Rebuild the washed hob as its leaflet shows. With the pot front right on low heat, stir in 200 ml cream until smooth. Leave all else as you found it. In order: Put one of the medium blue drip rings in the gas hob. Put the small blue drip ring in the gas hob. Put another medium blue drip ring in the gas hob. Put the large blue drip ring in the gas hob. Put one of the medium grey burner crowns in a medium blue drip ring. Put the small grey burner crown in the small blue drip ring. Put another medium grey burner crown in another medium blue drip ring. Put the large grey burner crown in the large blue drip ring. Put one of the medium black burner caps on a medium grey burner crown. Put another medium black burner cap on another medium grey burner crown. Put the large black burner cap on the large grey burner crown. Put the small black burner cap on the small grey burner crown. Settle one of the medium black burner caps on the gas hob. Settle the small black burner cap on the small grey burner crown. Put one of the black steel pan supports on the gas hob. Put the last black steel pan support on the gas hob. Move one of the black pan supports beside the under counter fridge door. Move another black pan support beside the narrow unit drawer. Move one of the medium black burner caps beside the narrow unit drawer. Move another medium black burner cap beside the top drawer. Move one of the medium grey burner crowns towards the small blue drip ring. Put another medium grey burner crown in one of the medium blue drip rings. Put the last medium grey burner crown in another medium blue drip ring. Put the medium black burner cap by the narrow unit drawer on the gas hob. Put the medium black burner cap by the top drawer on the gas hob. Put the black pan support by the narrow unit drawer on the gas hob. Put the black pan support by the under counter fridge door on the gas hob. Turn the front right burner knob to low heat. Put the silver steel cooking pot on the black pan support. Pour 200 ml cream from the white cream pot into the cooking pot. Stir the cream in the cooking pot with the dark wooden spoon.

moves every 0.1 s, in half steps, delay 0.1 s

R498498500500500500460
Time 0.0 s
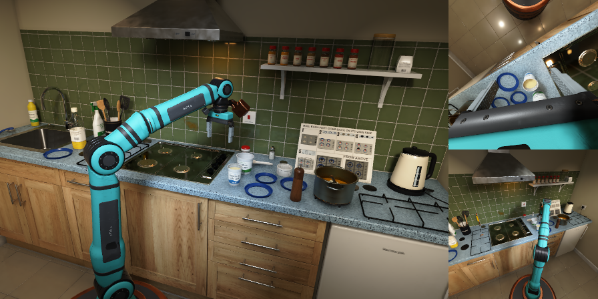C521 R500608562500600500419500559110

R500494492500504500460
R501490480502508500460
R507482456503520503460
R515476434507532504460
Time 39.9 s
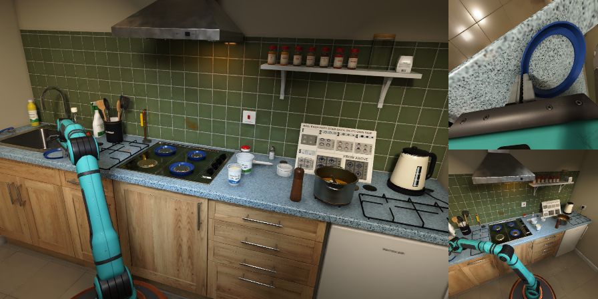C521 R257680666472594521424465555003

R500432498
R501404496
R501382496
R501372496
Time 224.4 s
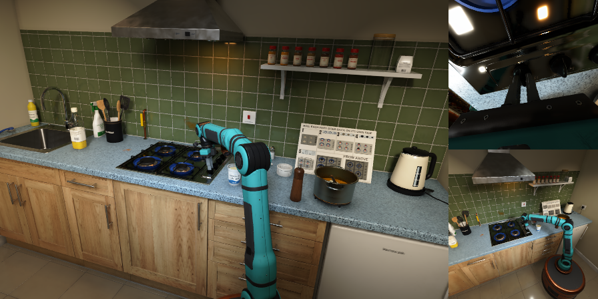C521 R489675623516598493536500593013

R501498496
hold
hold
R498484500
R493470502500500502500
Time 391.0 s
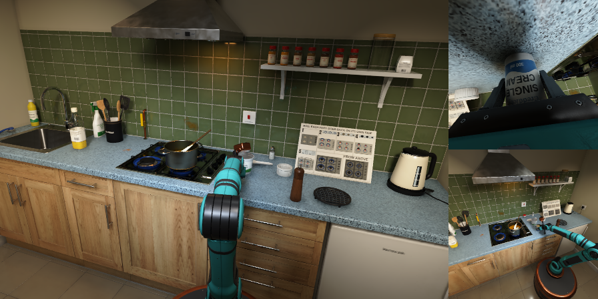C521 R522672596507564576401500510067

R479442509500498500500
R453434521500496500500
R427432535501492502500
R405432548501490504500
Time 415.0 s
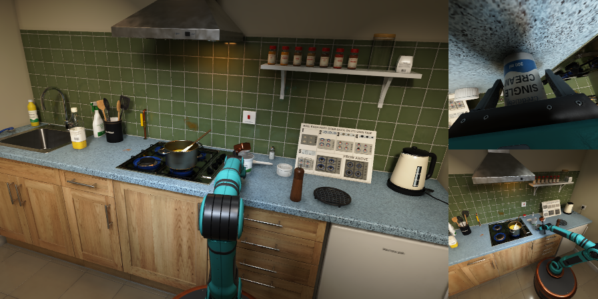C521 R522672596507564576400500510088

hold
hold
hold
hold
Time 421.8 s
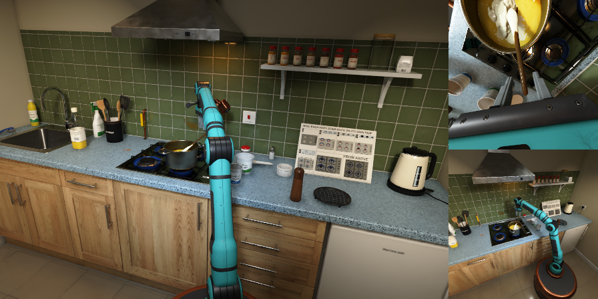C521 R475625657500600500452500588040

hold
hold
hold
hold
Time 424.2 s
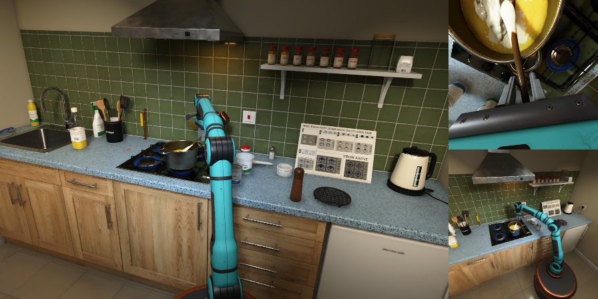C521 R474642656500600500456500590017

hold
hold
hold
hold
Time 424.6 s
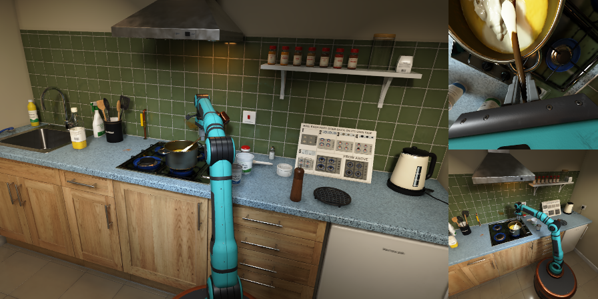C521 R474642656500600500456500590013

hold
hold
R501498496
hold
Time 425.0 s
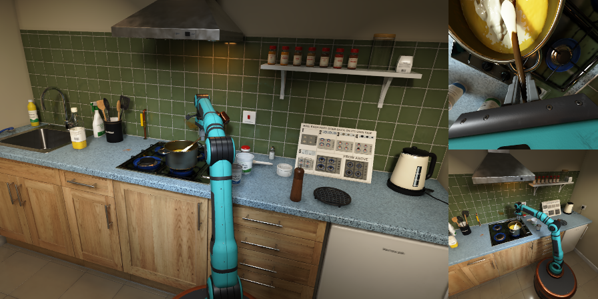C521 R474642656500600500456500590013

hold
R498486491503500497500
R495474488504500491500
R488452483509500482500
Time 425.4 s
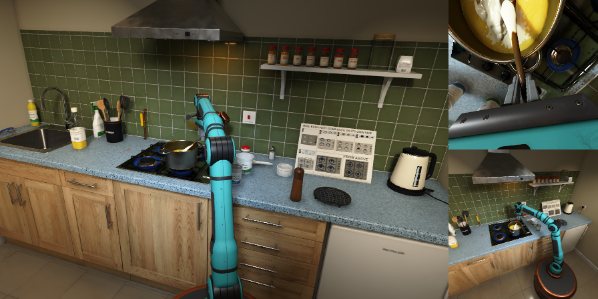C521 R474642656500600500456500590013

R481436477513500472500
R469420469517500465500
R457412465520500460500
R444412461523500456500
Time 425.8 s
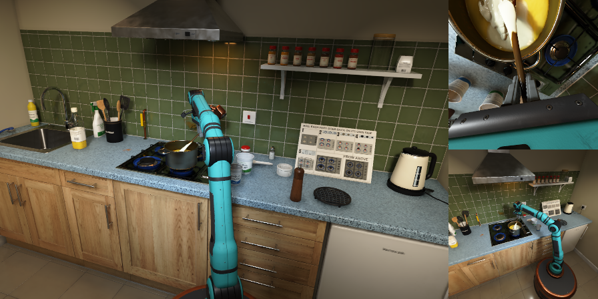C521 R471634653513599506456500590013

R434418461524500454500
R426426459524500454500
R422434458522500454500
R424444458521500458500
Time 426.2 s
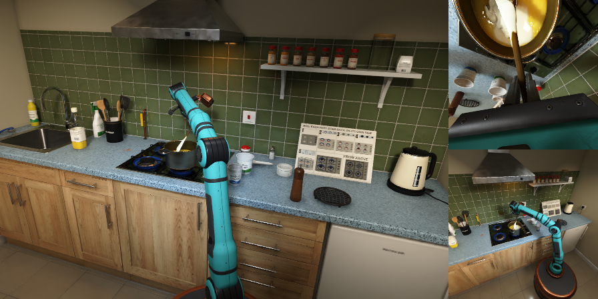C521 R461621647537591518456500590013

R429454462518500461500
R444466469516500471500
R459476481512500478500
R483484518517502488500
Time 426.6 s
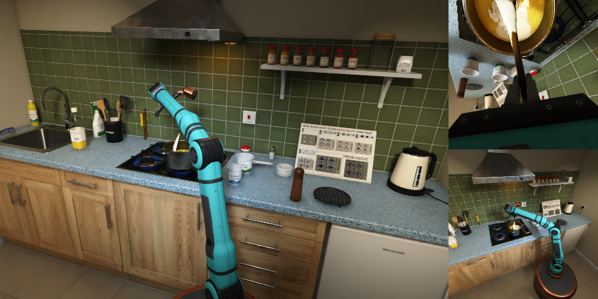C521 R450613641557578528456500590013

R507486555523504489500
R544486571525502484500
R575482562523502475500
R595482524510500469500
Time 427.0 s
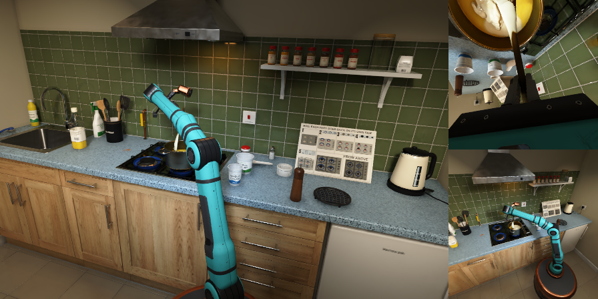C521 R449611647563570535457494590013

R593484484498498468500
R564492444483496479500
R522498419475496492500
R470506416473498510500
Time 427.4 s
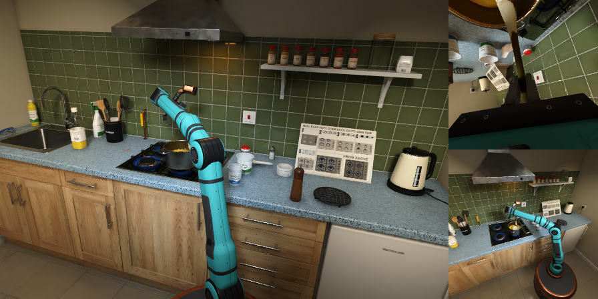C521 R463609649573558536456500590013

R427510428478500523500
R405512466490502532500
R406510505502504532500
R438504548515506522500
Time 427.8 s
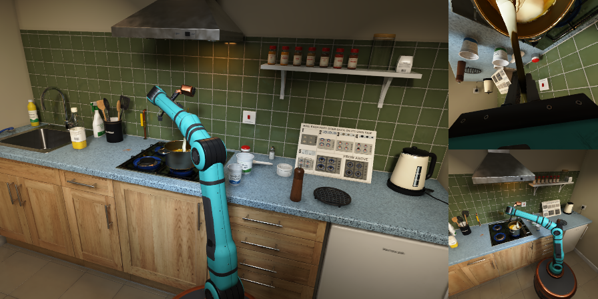C521 R455611637567568529454507589013

R478496577525506508500
R531488580527504490500
R573482564524502477500
R595482526512498470500
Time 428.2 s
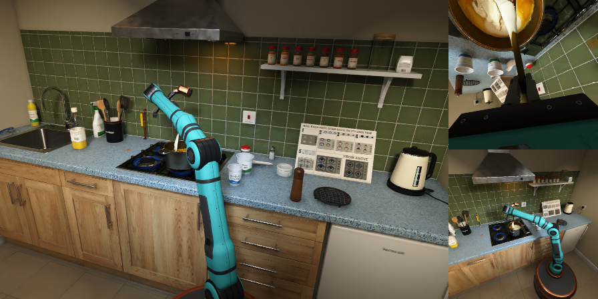C521 R449611647563570534457494590013

R594484487498498468500
R562490443483496477500
R522496419475498492500
R468506416475498510500
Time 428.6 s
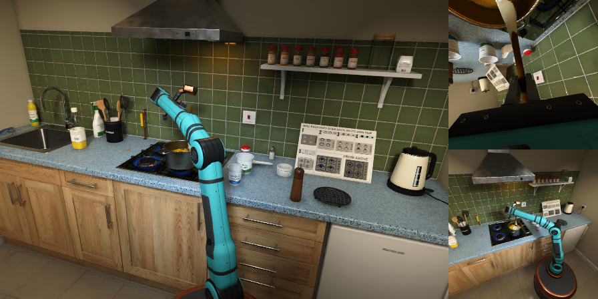C521 R463609649572559536456499590013

R430510433480500524500
R414510472491502529500
R418508506501504527500
R444504519506504518500
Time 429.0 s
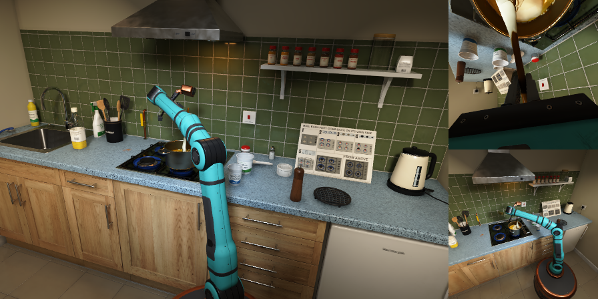C521 R456610638567568530455506589013

hold
R489496503503500505500
hold
hold
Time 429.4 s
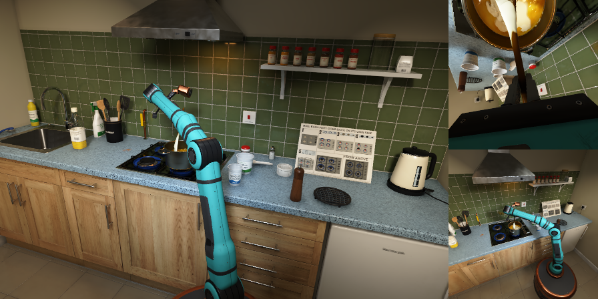C521 R449611641562572530456500590013

R500498498
hold
R500498500
R500496523508502500500
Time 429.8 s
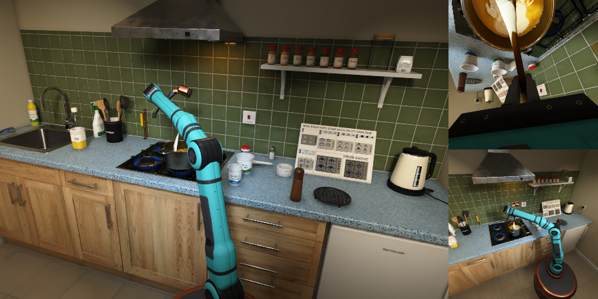C521 R449611641561573530456500590013

R502494550519502499500
R531490566523502489500
R565484562522502479500
R592482527512500470500
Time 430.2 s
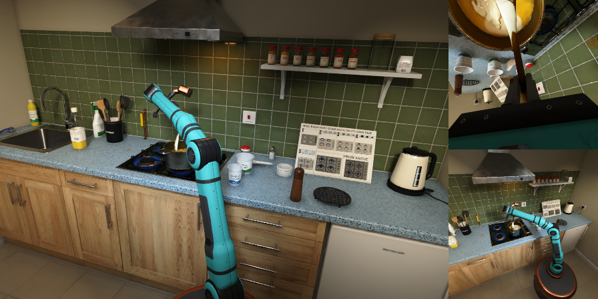C521 R449611647563570535457494590013

R595484491500498469500
R565490446485498478500
R527496418475498492500
R472504415473498508500
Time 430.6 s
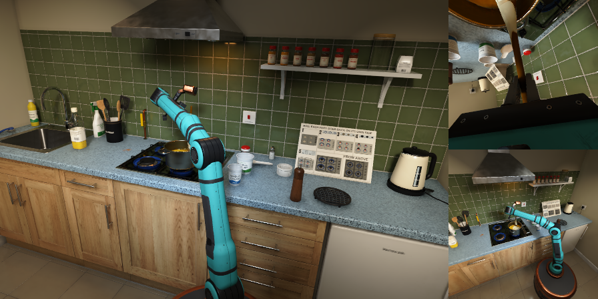C521 R463609649572558537456499590013

R432510425476500523500
R408512462488502530500
R404510503500504531500
R433504545515504522500
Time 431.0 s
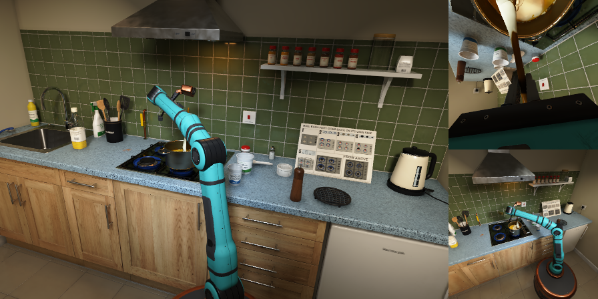C521 R456611637567568529455507589013

R473496574524504510500
R527488579527504492500
R570482567524502479500
R594482530512500470500
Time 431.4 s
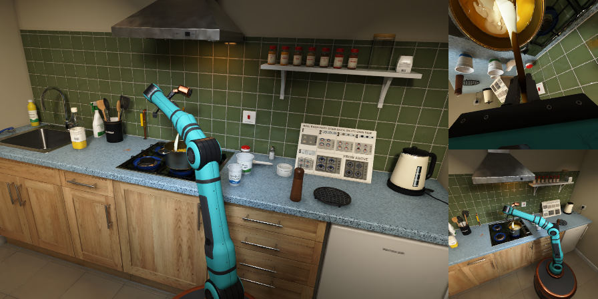C521 R449611647562570534457495590013

R595486491500498469500
R567490449485496478500
R528496421476496490500
R474504415473498508500
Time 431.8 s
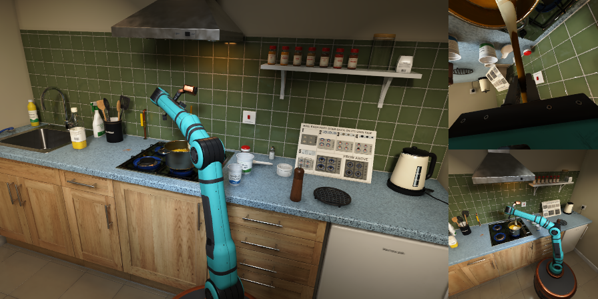C521 R463609649572559536456499590013

R431510429478500521500
R413510468491502529500
R418508506501504527500
R453502540513504516500
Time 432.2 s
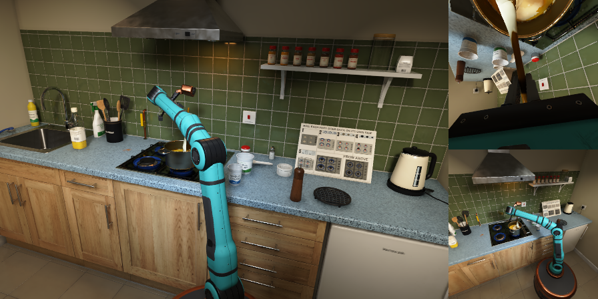C521 R456610638567568530454506589013

R492494556517504504500
R528488552518502492500
R548486537514500485500
R558486515509500482500
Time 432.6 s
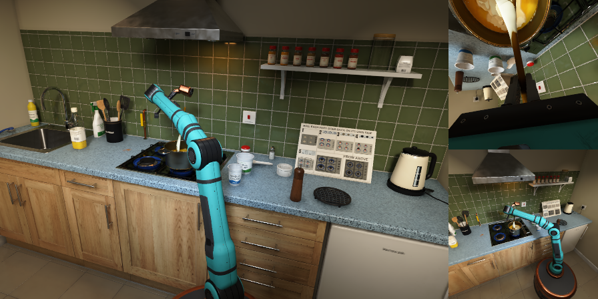C521 R452611645564569533456498590013

R559488496503498480500
R547492471494498484500
R527498449484498490500
R488504435479498503500
